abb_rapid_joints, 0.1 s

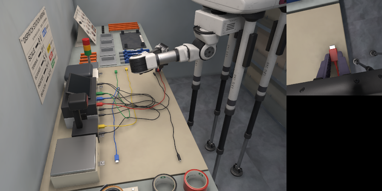R joints 9 86 108 138 -54 -62 -48, 276 -395 835, -13 -42 -90, -96 28 0, 18. Torso joints 659. Base. Camera 1072 865 1649, -38 -72 -57, -88 48 -2
MoveAbsJ [8.7,85.7,108.3,137.8,-53.9,-62.4,-48.2], vmax, fine, tool0;
g_MoveTo 17.6;
Set_torso [658.9];
Set_base [0.0,0.0,0.0];

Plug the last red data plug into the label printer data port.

MoveAbsJ [8.6,86.3,107.2,138.2,-55.3,-62.7,-48.1], vmax, fine, tool0;
g_MoveTo 0.0;
Set_base [-0.1,0.0,0.0];
